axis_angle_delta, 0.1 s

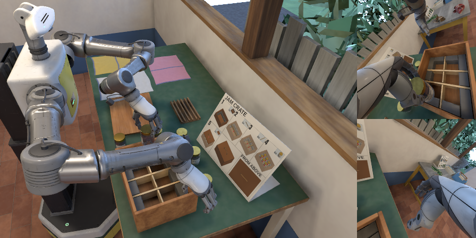R 576 -570 241, -1 0 -100, 69 -72 -1, 77, tips 11 5 134, 25 97 135, 6 97 135, -11 98 131. L 434 -248 266, 0 0 -100, -80 60 0, 50, tips 13 -17 134, 25 -81 135, 6 -85 135, -11 -78 131. Base. Camera 405 -1022 1046, 15 72 -68, 98 -19 2

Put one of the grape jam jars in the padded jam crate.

right position: 0.0 0.0 0.0; gripper: 7.6; thumb: 0.0 0.1 0.0; index: 0.0 -0.1 0.0; middle: 0.0 -0.1 0.0; ring: 0.0 -0.1 0.0
left position: -2.7 -3.2 -0.2; rotation: 0.03 0.03 -1.00 2.0; gripper: 3.5; thumb: 0.0 -3.0 -0.7; index: -0.2 1.7 -0.4; middle: 0.0 1.0 -0.2; ring: 0.0 0.3 -0.1
base: 0.0 0.0 0.0
